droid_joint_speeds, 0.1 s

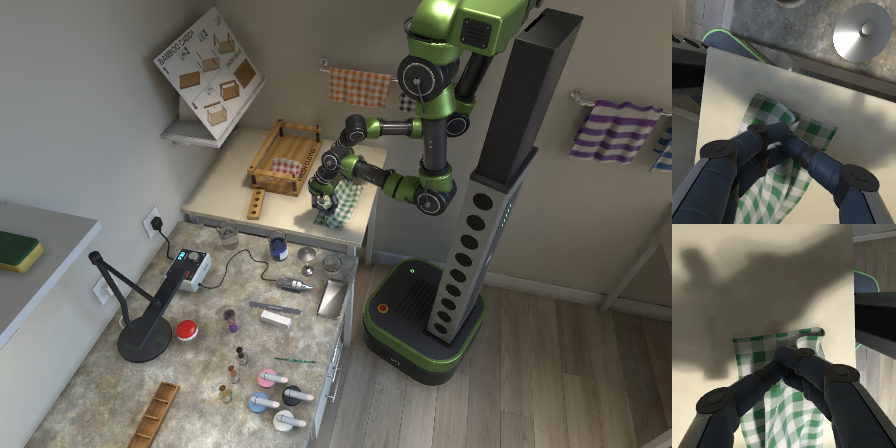R joints -42 5 88 -13 -67 -154, 420 62 64, -18 -7 -98, -94 -29 19, 0, tips 0 -5 146, 12 0 147, -12 6 147. L joints 5 -18 112 -16 -69 -150, 361 266 72, -18 -7 -98, 82 54 -19, 0, tips 0 7 144, 12 -4 146, -12 -3 146. Torso joints 745. Base. Camera -340 1166 1219, 41 -55 -73, -80 -60 0

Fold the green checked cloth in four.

[-0.08, -0.21, 0.39, -0.08, -0.07, 0.06, 1.00, 0.000, 0.000, 0.000, 0.000, 0.000, 0.000, 0.000, 0.000, 0.000, -0.15, -0.26, 0.34, -0.12, 0.01, 0.16, 1.00, 0.000, 0.000, 0.000, 0.000, 0.000, 0.000, 0.000, 0.000, 0.000, 0.000, 0.000, 0.000, 0.00]
